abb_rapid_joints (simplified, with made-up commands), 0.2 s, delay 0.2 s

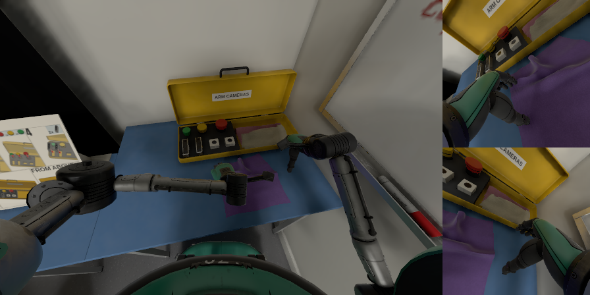R joints 1 20 -1 129 13 -85 16, 438 -244 860, 0 0 -100, 100 -5 0, 91, tips 15 -7 125, 21 100 126, 4 100 125, -13 100 122, -27 98 105. L joints 57 20 -94 110 14 -99 106, 372 -23 782, 1 0 -100, -96 -27 -1, 84, tips 15 3 125, 21 -96 125, 4 -97 125, -13 -98 122, -28 -97 106. Torso joints 268. Base. Head 0 46. Camera 123 0 1315, 62 0 -78, 0 -100 0
T_ROB_R: MoveAbsJ [0.9,20.3,-1.1,128.5,12.7,-85.5,15.9], v10, fine, tool0;
T_ROB_R: g_MoveTo 91.5;
T_ROB_R: Set_thumb [14.9,-6.7,124.6];
T_ROB_R: Set_index [21.0,99.7,125.6];
T_ROB_R: Set_middle [3.9,99.8,125.5];
T_ROB_R: Set_ring [-12.7,100.2,121.7];
T_ROB_R: Set_little [-27.4,98.5,105.4];
T_ROB_L: MoveAbsJ [57.0,19.5,-93.8,110.4,14.0,-99.4,106.2], v10, fine, tool0;
T_ROB_L: g_MoveTo 84.2;
T_ROB_L: Set_thumb [15.0,2.8,124.7];
T_ROB_L: Set_index [21.2,-95.8,125.3];
T_ROB_L: Set_middle [3.8,-96.9,124.9];
T_ROB_L: Set_ring [-12.8,-97.6,121.9];
T_ROB_L: Set_little [-27.7,-96.7,106.3];
Set_torso [267.5];
Set_base [0.0,0.0,0.0];
Set_head [0.0,45.9];

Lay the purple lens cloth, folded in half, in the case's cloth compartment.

T_ROB_R: g_MoveTo 91.7;
T_ROB_R: Set_thumb [14.9,-6.8,124.9];
T_ROB_R: Set_index [20.9,99.5,125.6];
T_ROB_R: Set_middle [4.0,99.8,125.4];
T_ROB_R: Set_ring [-12.7,100.5,121.7];
T_ROB_R: Set_little [-27.6,100.1,105.2];
T_ROB_L: MoveAbsJ [57.5,20.2,-93.8,110.2,14.2,-97.6,104.6], v20, fine, tool0;
T_ROB_L: g_MoveTo 75.0;
T_ROB_L: Set_thumb [14.9,-5.2,124.8];
T_ROB_L: Set_index [21.2,-90.8,125.5];
T_ROB_L: Set_middle [3.8,-93.8,124.9];
T_ROB_L: Set_ring [-12.9,-95.3,121.9];
T_ROB_L: Set_little [-27.9,-95.5,106.4];
Set_base [0.0,-0.1,0.0];
